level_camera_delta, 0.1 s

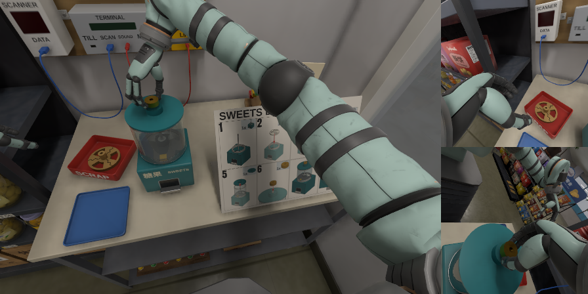R -149 280 385, 0 100 0, -66 0 -75, 26, tips 12 20 104, 18 59 105, 4 59 104. L -369 288 257, 26 82 51, 90 -1 -44, 46, tips 13 -10 105, 18 -68 105, 3 -69 105. Base. Head -19 42. Camera 567, 3 75 66, 100 -4 0

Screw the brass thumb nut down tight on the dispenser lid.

R501500499500531500484t501508498i500492498m500497500 L500500500500500500501t500500500i500500500m500500500 B500500500 E501500
